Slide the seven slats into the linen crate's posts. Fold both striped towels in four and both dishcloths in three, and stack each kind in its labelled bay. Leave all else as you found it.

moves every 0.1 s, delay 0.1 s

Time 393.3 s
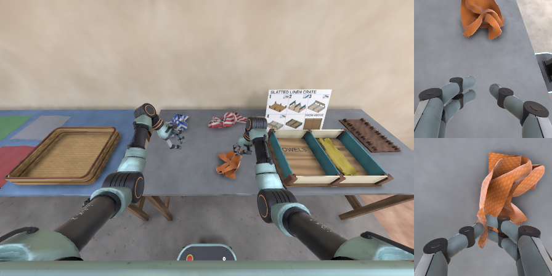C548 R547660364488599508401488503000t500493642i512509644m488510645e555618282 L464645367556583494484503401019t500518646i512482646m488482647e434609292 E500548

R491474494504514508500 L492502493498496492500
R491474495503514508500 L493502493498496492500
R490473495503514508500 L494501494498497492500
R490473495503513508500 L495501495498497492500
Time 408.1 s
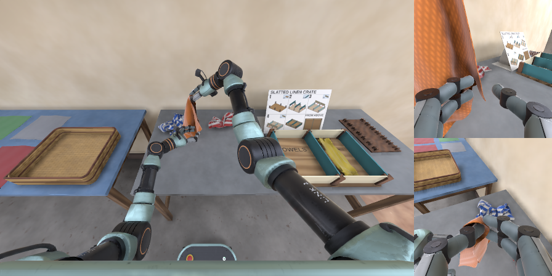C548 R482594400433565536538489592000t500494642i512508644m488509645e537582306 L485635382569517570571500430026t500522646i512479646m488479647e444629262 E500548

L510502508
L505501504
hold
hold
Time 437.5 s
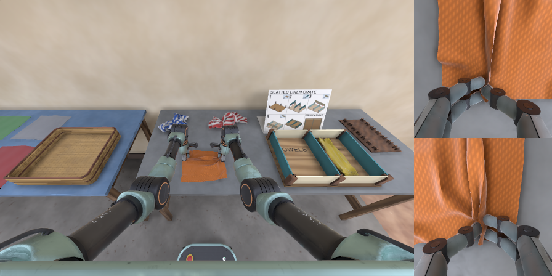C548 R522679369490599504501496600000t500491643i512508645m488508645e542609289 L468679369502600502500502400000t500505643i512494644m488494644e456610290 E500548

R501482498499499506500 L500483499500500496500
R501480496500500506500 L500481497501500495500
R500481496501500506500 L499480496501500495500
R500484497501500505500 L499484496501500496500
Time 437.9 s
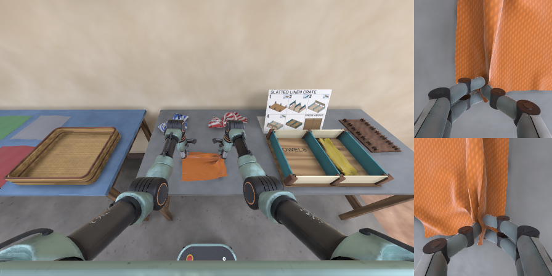C548 R522671369481598501500499600000t500491643i512508645m488508644e544610289 L468671369508600502500502400000t500505643i512495644m488494644e455611289 E500548

R500488497500500503500 L499488497500500497500
R500493498500500502500
L500498499
hold
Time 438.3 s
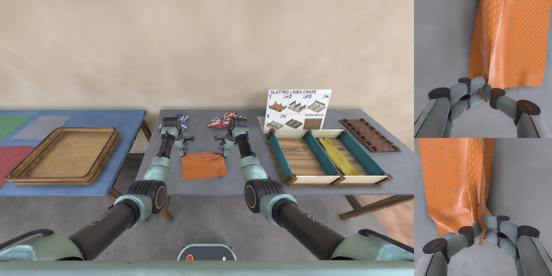C548 R522666368476597501500499600000t500491643i512508645m488508644e545612288 L468666368513599502500502400000t500505643i512495644m488494644e454612287 E500548

hold
L500499499
hold
L500498499
R502495498 L501495498501500498500
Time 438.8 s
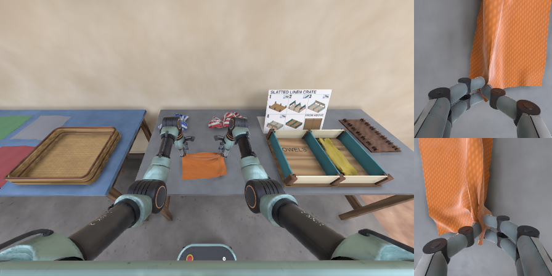C548 R522666368476597501500499600000t500491643i512508645m488508644e545612288 L468666368513599502500502400000t500505643i512495644m488494644e454612288 E500548

R503490496501500501500 L503491496502500497500
R505484494503500502500 L504484493503500495500
R507478493504500502500 L506478492503501492500
R507472493504500503500 L505472492504501490500
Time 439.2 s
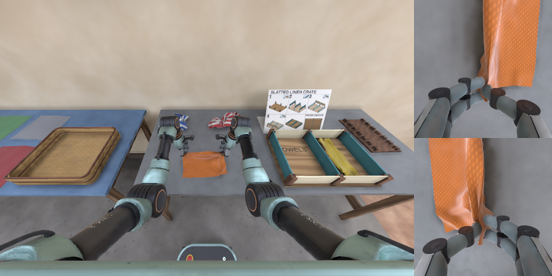C548 R524661366474596504500496600000t500491643i512508645m488508644e546614286 L470661366518598505500505400000t500505643i512495644m488494644e454614285 E500548

R505468493505499504500 L503468492505500490500
R503465494507499504500 L501465493507500492500
R501464494510499504500 L500464494509501494500
R500464495511499504500 L500464495510501495500
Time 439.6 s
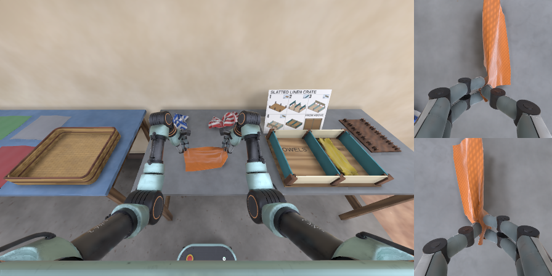C548 R525647364469594513500486599000t500491643i512508645m488508645e547617282 L471647364531594514501514401000t500505643i512495644m488494644e451618281 E500548

R500464496510499504500 L500464496511501495500
R501464498510499504500 L500464497511501496500
R501465499511499503500 L500464498511501497500
R502465500511499502500 L501464500511501498500
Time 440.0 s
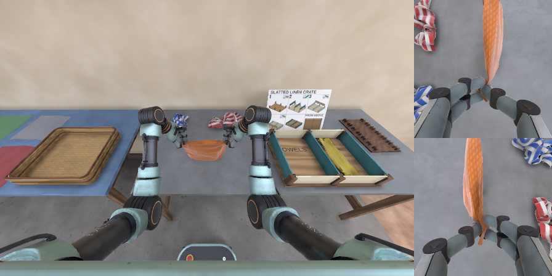C548 R526632364463589527500471596000t500492643i512508645m488508645e547619279 L471632363537589528501530405000t500505643i512495644m488494644e450620278 E500548

R503465501511500502500 L503466501511501499500
R504468502510500501500 L504469503510501499500
R504474503509500501500 L504473503508500499500
R503481503506499501500 L502480503506500499500
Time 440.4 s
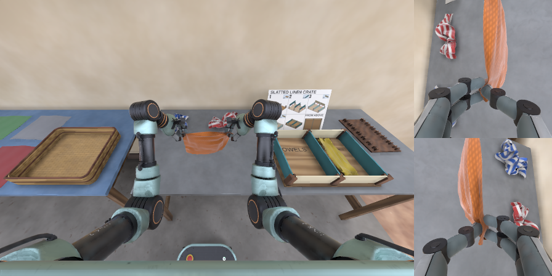C548 R527618365462583540500456590000t500492643i512508645m488508645e547619279 L472618364539583541500544410000t500506643i512495644m488494644e451620279 E500548

R502487502504500500500 L502486502505500500500
R501493500502500500500
R500497499 L500498499
hold
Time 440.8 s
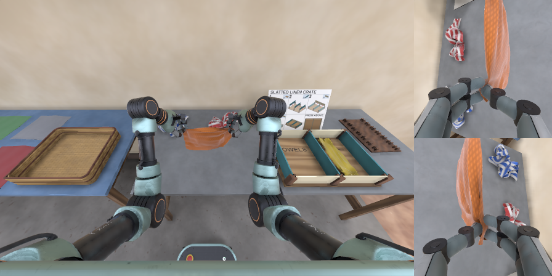C548 R527614366461581544500452588000t500492643i512508645m488508645e548619280 L473613366539580545500549413000t500506643i512495644m488494644e453619280 E500548

hold
hold
hold
hold
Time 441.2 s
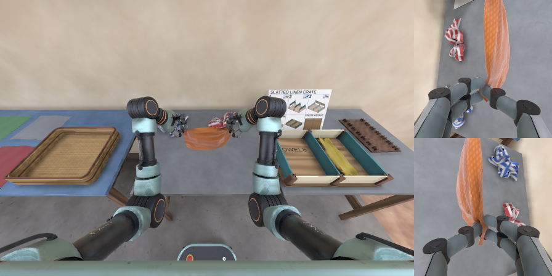C548 R527614366461581544500452588000t500492643i512508645m488508645e548619280 L473613365539580545500549413000t500506643i512495644m488494644e453619280 E500548

hold
hold
hold
hold
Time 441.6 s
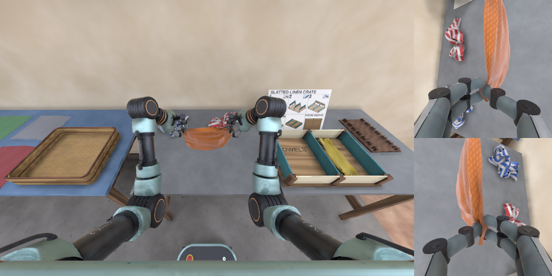C548 R527614366461581544500452588000t500492643i512508645m488508645e548619280 L473614365539580545500549413000t500506643i512495644m488494644e453619279 E500548

hold
hold
hold
hold
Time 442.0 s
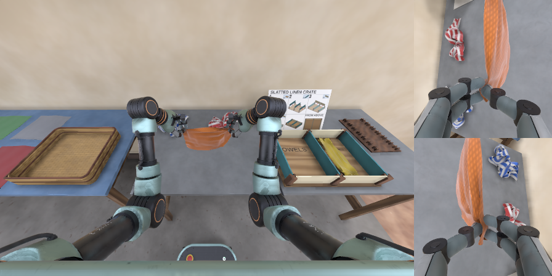C548 R527614366461581544500452588000t500492643i512508645m488508645e548619280 L473614365539580545500549413000t500506643i512495644m488494644e453619279 E500548

hold
hold
hold
hold
hold
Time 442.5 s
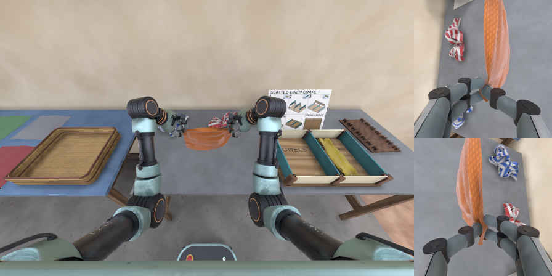C548 R527614366461581544500452588000t500492643i512508645m488508645e548619280 L473614365539580545500549413000t500506643i512495644m488494644e453619279 E500548

hold
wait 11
B504499495
B510498486
B518496476
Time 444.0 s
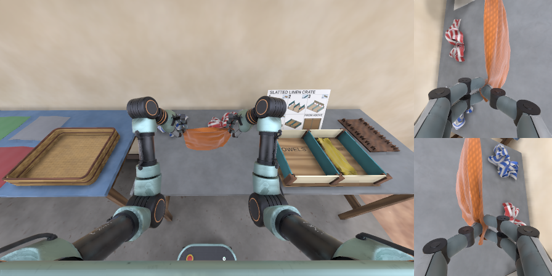C548 R527613366461581544500452588000t500492643i512508645m488508645e548619281 L473613366539580545500549413000t500506643i512495644m488494644e453619279 E500548

B524494467
L501500501 B531492458
B537491449
B543489441
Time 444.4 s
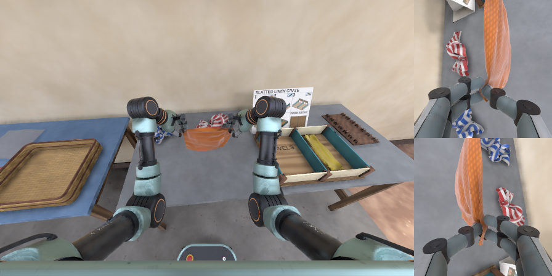C548 R527614366461581544500452588000t500492643i512508645m488508645e547619280 L473613366539580545500549413000t500505643i512495644m488494644e451619277 E500548

B546488436
B551486430
Lt500478486 B554485424
Lm500518491 B557483420
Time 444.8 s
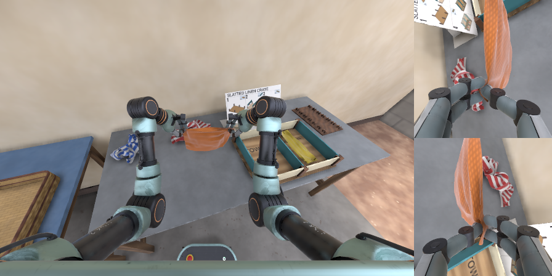C548 R527614366461581544500452588000t500492643i512508645m488508645e546619279 L473613366539580545500549413000t500505643i512495644m488494644e451619276 E500548

B559483417
B560483417
B560483417
B558483419
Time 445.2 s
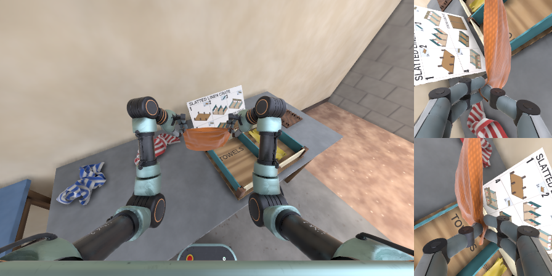C548 R527614366461581544500452588000t500492643i512508645m488508645e546619278 L473614365539581545500549413000t500505642i512495644m488494645e451619275 E500548

B557483419
B556484422
B552486428
Rt500523487 B550486430
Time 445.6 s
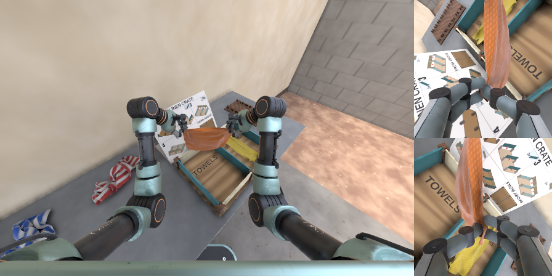C548 R527614366461581544500452588000t500492642i512508645m488508645e546619278 L473614365539581545500549413000t500505642i512495644m488494645e450619275 E500548

B544488438
B540490444
B534492452
B527493462
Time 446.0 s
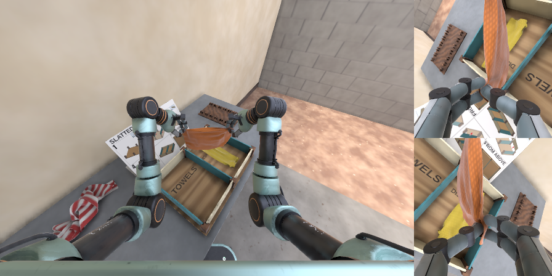C548 R527614366461581544500452588000t500492643i512508645m488508645e548619280 L473613365539581545500549413000t500505642i512495644m488494645e453619279 E500548

B521495471
B515497480
B507498490
hold
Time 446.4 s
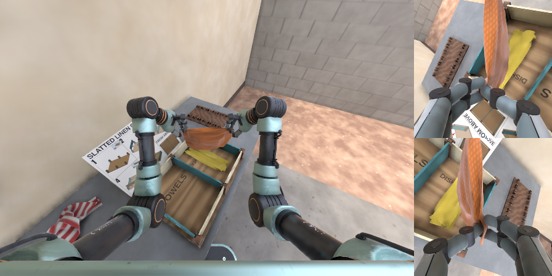C548 R527614366461581544500452588000t500492643i512508645m488508645e547619279 L473614365539581545500549413000t500505642i512495644m488494645e452619278 E500548

hold
hold
hold
hold
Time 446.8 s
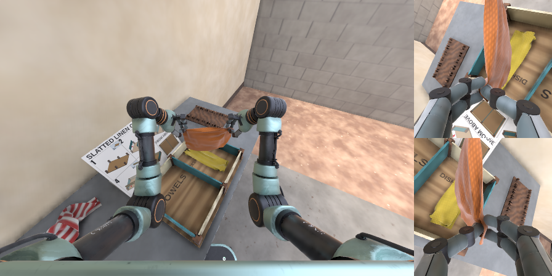C548 R527614366461581544500452588000t500492643i512508645m488508645e548619281 L473613365539580545500549413000t500505642i512495644m488494645e453619280 E500548

hold
hold
hold
R500499499500501500500 L501499503500501501500
